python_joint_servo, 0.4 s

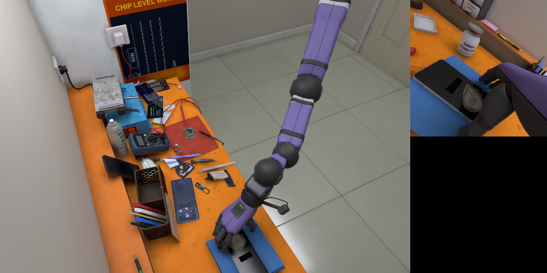R joints -42 41 46 22 -48 15, 573 431 31, 0 15 -99, 99 13 2, 93, tips 15 -10 121, 21 101 120, 4 105 122, -12 101 119, -28 98 100. Torso joints 245. Base. Camera 809 706 877, -29 -60 -74, -90 43 0
arm.servo_j([-0.726, 0.714, 0.808, 0.381, -0.843, 0.267])
arm.gripper.move(0.093)
arm.move_thumb(0.015, -0.010, 0.121)
arm.move_index(0.021, 0.101, 0.120)
arm.move_middle(0.004, 0.105, 0.122)
arm.move_ring(-0.012, 0.101, 0.119)
arm.move_little(-0.028, 0.098, 0.100)
torso.move(0.245)
base.move(0.000, 0.000, 0.000)

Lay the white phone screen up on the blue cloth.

arm.servo_j([-0.752, 0.649, 1.124, 0.574, -1.065, 0.066])
arm.gripper.move(0.091)
arm.move_thumb(0.015, -0.006, 0.122)
arm.move_index(0.021, 0.101, 0.121)
arm.move_middle(0.004, 0.101, 0.123)
arm.move_ring(-0.012, 0.102, 0.119)
arm.move_little(-0.028, 0.099, 0.100)
